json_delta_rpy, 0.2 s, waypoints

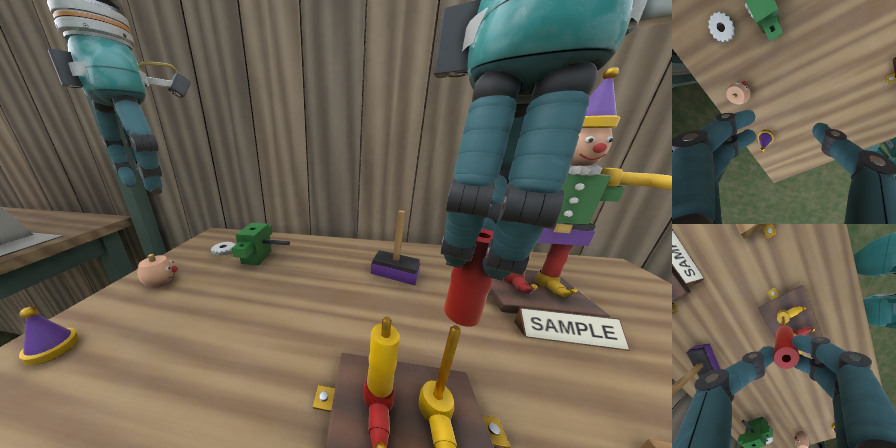R 360 8 989, -1 1 -100, -99 13 1, 16, tips 0 -17 145, 12 17 146, -12 16 146. L 358 402 1002, 0 0 -100, -26 -97 0, 60, tips 0 39 146, 12 -38 147, -12 -38 146. Base. Head 25 22. Camera 192 40 1058, 84 39 -38, 42 -91 0

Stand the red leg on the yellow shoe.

{"right": {"position": {"x": 0.0, "y": 0.0, "z": -2.0}, "rotation": {"roll": 0.0, "pitch": -0.1, "yaw": 0.0}, "grip": 0.01, "thumb": {"thumb_x": 0.0, "thumb_y": 9.6, "thumb_z": -3.8}, "index": {"index_x": 0.0, "index_y": -7.8, "index_z": -2.7}, "middle": {"middle_x": 0.0, "middle_y": -6.8, "middle_z": -2.1}}, "left": {"position": {"x": -0.9, "y": -0.3, "z": 0.0}, "grip": 0.48, "thumb": {"thumb_x": 0.0, "thumb_y": 0.5, "thumb_z": -0.1}, "index": {"index_x": 0.0, "index_y": -0.3, "index_z": 0.0}, "middle": {"middle_x": 0.0, "middle_y": -0.3, "middle_z": 0.0}}, "base": {"forward": -0.1, "left": -0.1, "turn_left": 0.0}, "head": {"pan": -0.1, "tilt": 0.0}}
